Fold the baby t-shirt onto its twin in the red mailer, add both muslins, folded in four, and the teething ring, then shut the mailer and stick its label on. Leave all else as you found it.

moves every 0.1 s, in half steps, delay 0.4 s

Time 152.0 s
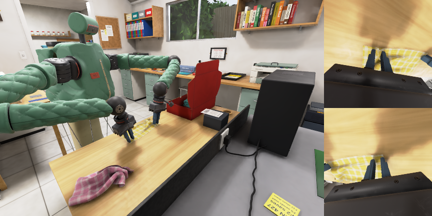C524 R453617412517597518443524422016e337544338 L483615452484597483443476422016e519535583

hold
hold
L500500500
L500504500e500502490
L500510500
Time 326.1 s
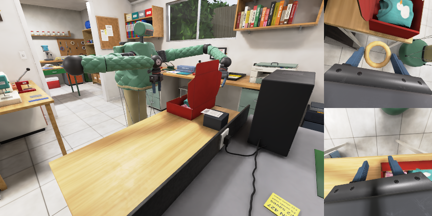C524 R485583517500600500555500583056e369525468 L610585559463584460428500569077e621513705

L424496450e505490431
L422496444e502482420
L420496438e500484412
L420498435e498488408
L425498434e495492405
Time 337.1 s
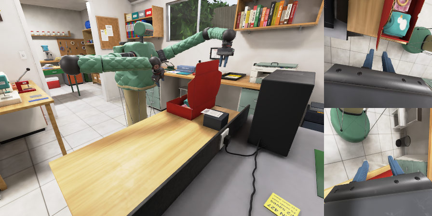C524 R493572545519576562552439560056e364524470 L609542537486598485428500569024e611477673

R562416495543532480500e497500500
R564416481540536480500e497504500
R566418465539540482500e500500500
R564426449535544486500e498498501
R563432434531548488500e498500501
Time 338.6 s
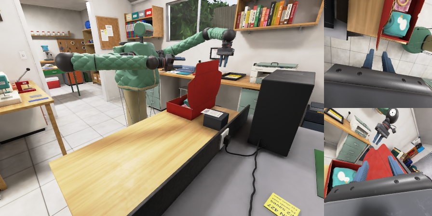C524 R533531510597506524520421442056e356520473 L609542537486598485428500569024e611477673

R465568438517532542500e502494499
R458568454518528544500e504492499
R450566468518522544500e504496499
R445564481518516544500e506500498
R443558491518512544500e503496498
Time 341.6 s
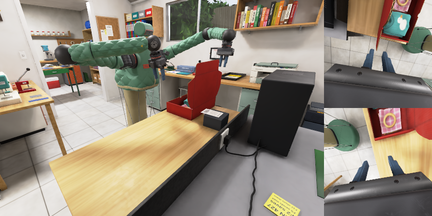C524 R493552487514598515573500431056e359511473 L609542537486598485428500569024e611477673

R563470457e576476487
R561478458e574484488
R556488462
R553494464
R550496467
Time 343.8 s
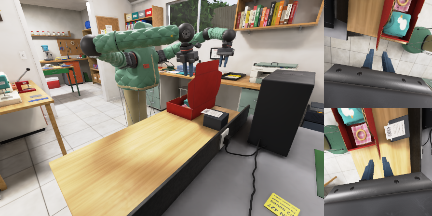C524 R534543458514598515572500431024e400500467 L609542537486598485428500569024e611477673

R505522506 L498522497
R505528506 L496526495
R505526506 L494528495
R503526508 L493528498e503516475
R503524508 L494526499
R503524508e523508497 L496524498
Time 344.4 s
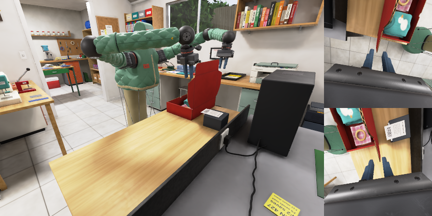C524 R534546459514598515572500431024e400501466 L609546536485598485428500569024e612478672

R503522508 L497524500
R503520508 L497520500
R502516506 L498516501
R501510504 L498510501
L498504501
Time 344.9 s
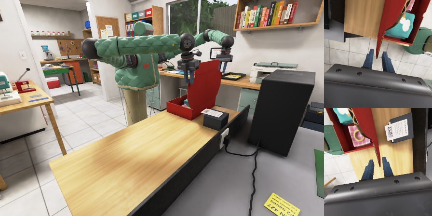C524 R535554460514598515572500431024e401503466 L607554535485598485428500569024e613481670

hold
hold
hold
R501496504500500500497 L501498504500500500497
L501498504500500500496
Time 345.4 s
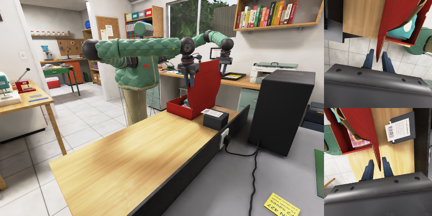C524 R536558460514598515572500431024e401505465 L607557534486598485428500569024e613483669

hold
R500498503500500500497
L498496504500500500497
R500496503500500500497
L500498503500500500497
R500496503498500501497
L500498503500500500497
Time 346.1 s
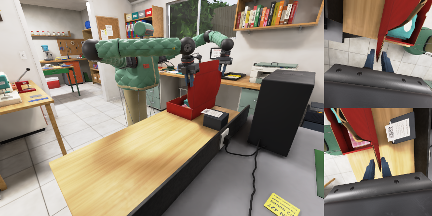C524 R536558460514598515572500431018e401505465 L607557534486598485428500569020e613483669

R500496503500500500497 L500496503
L500496503499500498497
hold
L500498503500500500503
L500498503
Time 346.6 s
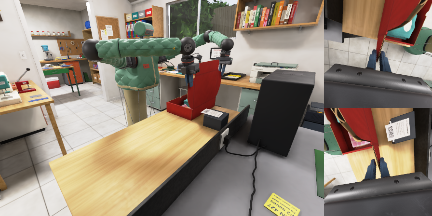C524 R536558460514598515572500431012e402505465 L607558534485598485428500569011e613483669

hold
hold
hold
hold
R498496504500506500500 L498496504498494501500
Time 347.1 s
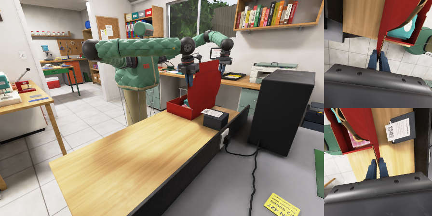C524 R536558460514598515572500431009e402505465 L607558534486598485428500569008e613483669

R498496504500514500500 L496496505498486501500e499500488
R498496507500522500500 L496496508500480500500
R496496508500526500500 L495496506500474500500
R494496509500528500500e506496501 L495498506500470500500
R496496508500530500500e506496501 L496498508500470500500
R496496508498530501500e506496501 L495498506500472500500
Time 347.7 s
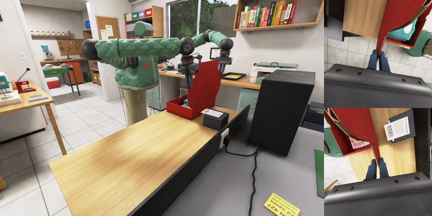C524 R536558460515598514568500426009e401505465 L606557534486598484423500564008e613482669

R496498508498530501500e506496501 L495498506500470500500
R496496508500530500500 L495498506500470500497
R496496508500528500497 L494496505499470498500e492486486
R494496509500528500508 L492496506500470500500e491484484
R494496512499530498500 L493496508500470500503e491486484
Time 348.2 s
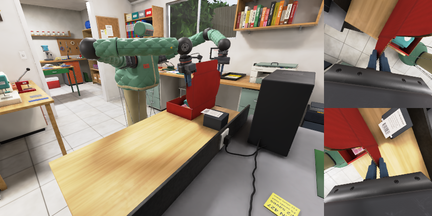C524 R535558462518598509546500411009e398503466 L605557535491598481409500542009e612478671

R494496509499532498500 L492496509500470500500e492488486
R495496514498532501500 L489496509500470500500e491486484
R497494515498530501500 L486496505500470500500
R497496515497530500500 L486498505500470500500
R498496514499530498500 L486496505500470500500e501506482
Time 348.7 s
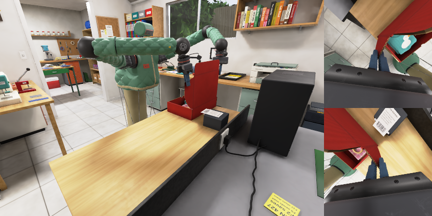C524 R534558464520598505521500402009e396502467 L603558536496598479401500516008e609472671

R499496516500530500500 L487496503500470500500e508518484
R501496517500530500500 L487498503500468500500e504512479
R502496516500530500500 L488498501500470500500e495496476
R501496517500530500500 L486496501500470500500
R501496517498530501500 L486496501500470500500
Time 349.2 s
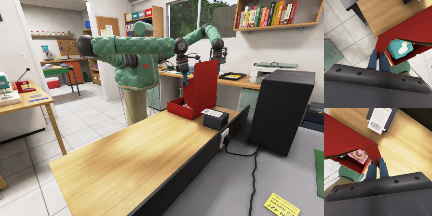C524 R533557466521598499494500400009e394500467 L600557537502598479401500489009e606467671

R502496516497530500500 L486496501500470500500e499506476
R505496516499530498500e524488502 L488496501500470500500e507520477
R504496515500530500500 L490498500500470500500e503514475
R504496515500530500500 L489498499500470500500e496500468
R504496515500530500500 L488496497500470500500
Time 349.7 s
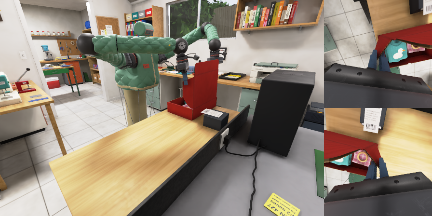C524 R533558469519598493467500406009e395498468 L597558537507598481407500463008e605465669

R504494515500530500500 L488496497500470500500
R504496515500530500500 L488496497500470500500
R505496514498530501500 L489496499500470500500
R507496515498530501500 L490496497500470500500e496508468
R508496514500530500500e532488503 L491496494500470500500e504522469
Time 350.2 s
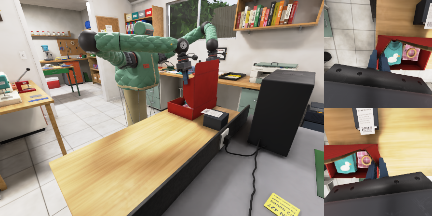C524 R534558472517598488443500418009e398494468 L595558536512598483421500439009e604464666

R507498512500530500500 L491498494500470500500e503518468
R507496512500530500500 L491496494499470498500e495504464
R507496512500530500500 L491496494499470498500
R506496511498528501500 L491496494500472500500
R506496508498524501500 L493496498500476500500
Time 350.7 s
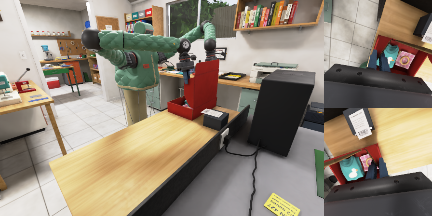C524 R535558475513598484423500436009e402491469 L592557534516598487440500420008e602463661

R506496508499518498500 L497496500500482500500
L500496500500490500500
L498496501
R500496503498502501500
hold
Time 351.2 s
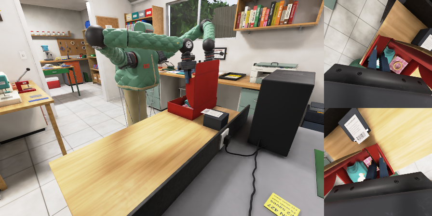C524 R537558477509598481410500456009e407488470 L590558532519598491461500408009e599461656

R500496503
R500496503500500500500
hold
R500496503500500500525 L500496503502500499525
hold
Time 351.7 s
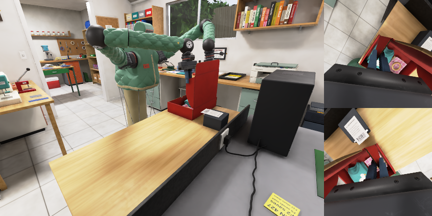C524 R538558477508598481409500459009e408488470 L590558532519598492463499407009e599460655

hold
hold
hold
hold
hold
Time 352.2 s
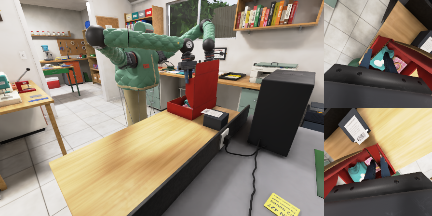C524 R537558477509598481409500458025e408488470 L590557532519598493463500407034e599460655

hold
R498496504498496501497 L500498503497504500497
R498496504498492501500 L500498503497508500500
R501496504499486498497 L500498503499514498500
R501496504499482498500 L500496503500518500497e507514492
R500496503499480498497 L498498504500520500500
R500496503499480498500 L498498504497520500497
R500496503499484498497 L500498503497516500500
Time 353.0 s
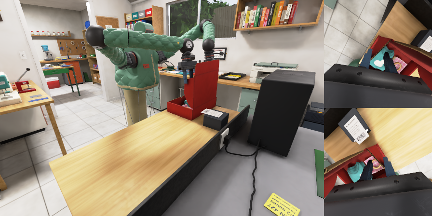C524 R537558477508598481410499456031e408488470 L590557532519598491460500408031e599461656

R500496503500488500500 L501496504499512498497
R501496504500494500497
L497498502500502500497
R500498503500500500497
L500498503500500500497
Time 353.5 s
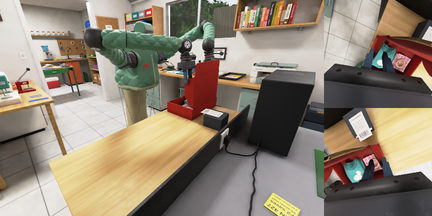C524 R537558477513597482419500442023e405490469 L590557532518598487445499416025e601462658

R500496503500500500497
L500498503500500500497
R501496504500500500497
L500496503498500501497
R500496503500500500497
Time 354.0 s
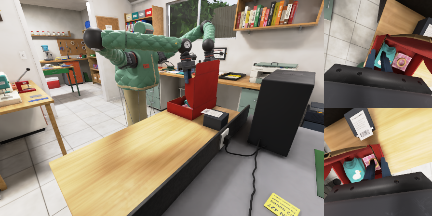C524 R537558477513598483420500439017e405491469 L590557532518597487443500418017e601462658

L500496503500500500497
R498496504499500498497
Re514498502 L498498501500500500497
hold
R500496503
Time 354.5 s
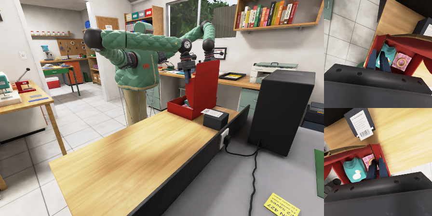C524 R537558477513598483421500439008e405491469 L590557532518597487443499418011e601463659

hold
hold
hold
hold
hold
